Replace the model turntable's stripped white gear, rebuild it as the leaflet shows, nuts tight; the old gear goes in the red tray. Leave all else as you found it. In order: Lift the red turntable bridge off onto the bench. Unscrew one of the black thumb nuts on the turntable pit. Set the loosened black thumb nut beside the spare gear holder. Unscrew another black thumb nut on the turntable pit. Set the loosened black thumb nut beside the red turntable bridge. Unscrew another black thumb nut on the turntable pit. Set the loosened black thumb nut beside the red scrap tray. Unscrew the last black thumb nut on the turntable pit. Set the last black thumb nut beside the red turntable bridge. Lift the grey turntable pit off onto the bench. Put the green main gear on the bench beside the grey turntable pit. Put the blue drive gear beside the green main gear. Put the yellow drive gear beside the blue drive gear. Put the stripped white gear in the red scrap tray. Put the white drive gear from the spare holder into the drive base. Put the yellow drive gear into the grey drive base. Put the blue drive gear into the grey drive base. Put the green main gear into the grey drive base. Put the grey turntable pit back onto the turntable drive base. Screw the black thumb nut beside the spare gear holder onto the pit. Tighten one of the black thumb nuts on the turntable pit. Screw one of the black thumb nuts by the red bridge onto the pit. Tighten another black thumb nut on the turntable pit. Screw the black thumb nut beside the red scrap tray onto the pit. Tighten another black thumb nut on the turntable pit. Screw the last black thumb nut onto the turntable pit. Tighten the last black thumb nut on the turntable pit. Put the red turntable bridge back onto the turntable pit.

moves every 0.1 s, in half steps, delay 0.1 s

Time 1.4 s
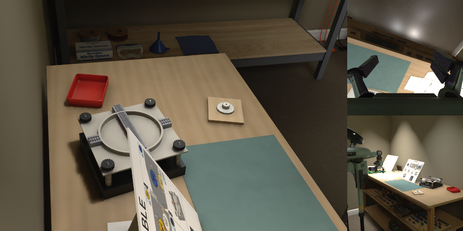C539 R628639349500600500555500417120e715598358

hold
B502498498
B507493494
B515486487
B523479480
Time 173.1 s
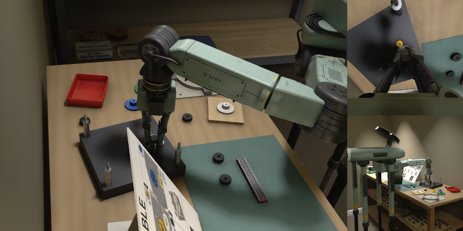C539 R499659427500600500600500502017e583610396

R500494500
R500480500
R500472500
R500470500
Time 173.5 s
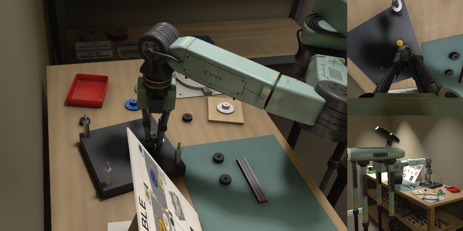C539 R499656427500600500600500502017e583609396

R500478500
R500486500
R500496500
hold
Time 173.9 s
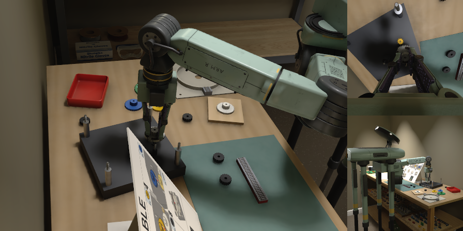C539 R499652427500600500600500502017e582607397

hold
R498466501
R492436509
R471430535
R450448560
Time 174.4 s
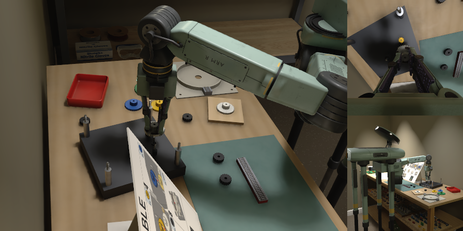C539 R498646427500600500600500502017e581604398

R431470579
R427488585
R426500588
R424506590
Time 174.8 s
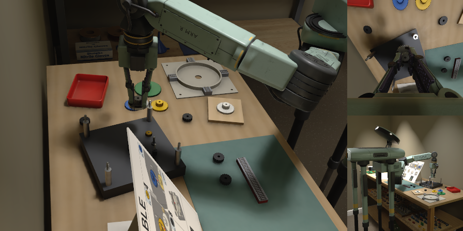C539 R486639442501600500600499502017e566599407

R426512588
R424516590
R427522587
R427528587
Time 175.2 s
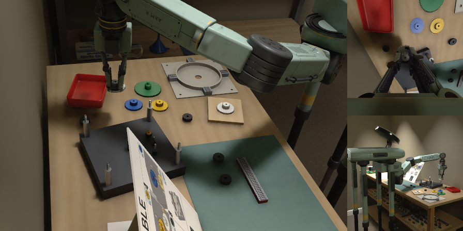C539 R470640460501600500600499502017e548599420

R429532584
R430532582
R439528571
R454522553
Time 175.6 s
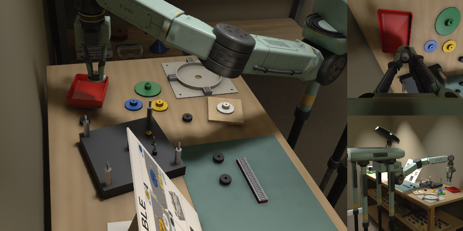C539 R456646477501600500600499502017e534602437

R474512530
hold
hold
hold
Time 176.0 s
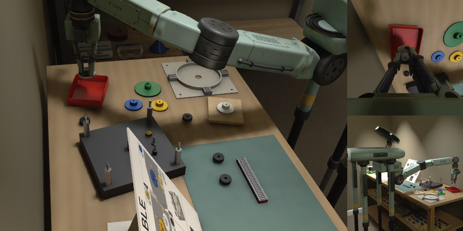C539 R449649485500600500600500502017e529604446

R493524511
R486546521
R487562519
R494562508
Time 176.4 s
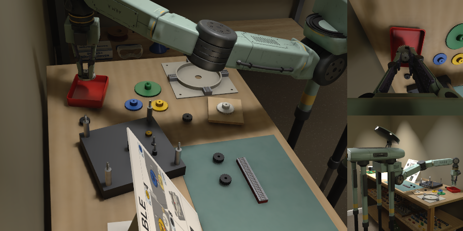C539 R448653487500600500600500502017e528607447

R500552500
R500542500
R499528498
R500518500
